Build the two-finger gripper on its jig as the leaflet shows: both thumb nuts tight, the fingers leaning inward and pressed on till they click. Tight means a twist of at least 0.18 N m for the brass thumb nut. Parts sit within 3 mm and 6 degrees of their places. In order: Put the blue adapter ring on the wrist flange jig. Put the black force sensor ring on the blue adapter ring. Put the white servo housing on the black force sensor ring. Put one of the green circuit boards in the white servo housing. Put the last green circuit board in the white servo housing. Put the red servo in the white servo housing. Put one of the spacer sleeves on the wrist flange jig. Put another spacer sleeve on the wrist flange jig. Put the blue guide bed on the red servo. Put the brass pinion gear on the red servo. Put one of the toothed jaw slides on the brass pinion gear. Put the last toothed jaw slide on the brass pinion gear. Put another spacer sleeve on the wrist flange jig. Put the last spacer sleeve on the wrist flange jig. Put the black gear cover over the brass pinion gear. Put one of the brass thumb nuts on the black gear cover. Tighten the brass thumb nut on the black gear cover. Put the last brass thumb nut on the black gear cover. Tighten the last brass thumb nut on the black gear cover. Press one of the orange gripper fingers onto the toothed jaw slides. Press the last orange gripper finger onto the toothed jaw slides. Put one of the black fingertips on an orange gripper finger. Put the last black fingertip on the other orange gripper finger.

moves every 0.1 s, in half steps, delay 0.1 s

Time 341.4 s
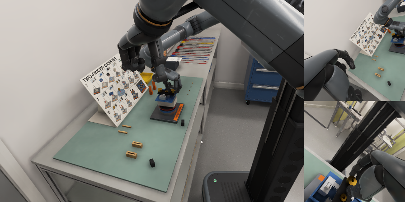C533 R515623459507600499592493461017t516528623i525565625m506560625r487540564e554562523 L493547350500600500565500424032t517487609i527421610m506456575r487460567e576546298

R502500501499592502500r500500497
R502500501500604500500t502513497i499493498r500500497e580492563
R502500501500608500500t503515496i499492498m500495498r500500497
R502500501499608502500t503516496
R502500501499608502500i499491498r500501498
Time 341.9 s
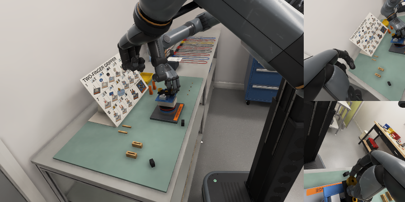C533 R515623459504600496536494407016t515528623i525564625m506559624r487541559e570561535 L493547350500600500565500424032t517487609i527421610m506456575r487460567e576546298

R502500501499600502500
R503500499497590501500r500501499
R503502499497586501500
R504500495499584502500e584570478
R503500495501584503500e595612446
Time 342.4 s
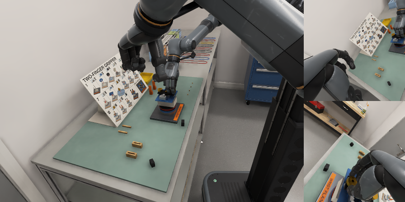C533 R515623460499600494448494415016t515529623i525564625m506559624r487542557e592559543 L493547350500600500565500424032t517487609i527421610m506456575r487460567e576546298

R502500496501592503500
R502500496502604501500t505516495r500501499
R502500496502610501500
R502500496502610501500
R500500496502608501500
